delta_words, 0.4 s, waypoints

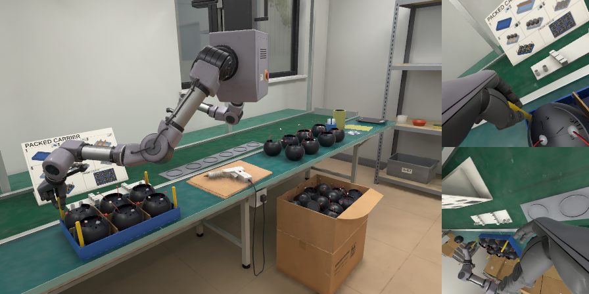R -309 357 1560, -26 -18 -95, -6 98 -17, 88, tips 15 -5 124, 25 98 125, 5 98 126, -15 98 122, -38 95 107. L -615 498 972, -1 100 2, 78 2 -63, 4, tips 15 -34 125, 21 -54 126, 5 -53 125, -12 -43 56, -28 -40 51. Base. Camera 605, -1 29 96, 100 4 0

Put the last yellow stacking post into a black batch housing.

R right 0 open 1t500500500i500500500m500500500r500500500l500501499 L left 1 down 6 tipaway 0 close 4t502488496i499508497m500503499r500500500l500501501
